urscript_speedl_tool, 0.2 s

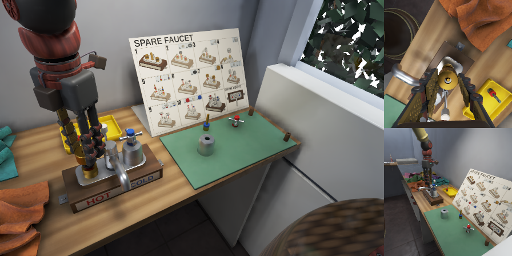R -199 354 352, 0 100 1, -93 -1 37, 39. Camera 1350, 5 62 78, 100 -9 0

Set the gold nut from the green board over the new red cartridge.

speedl(in_tool([-0.001, 0.002, 0.023, 0.00, 0.00, 0.00]), a=5)
rq_move(198)
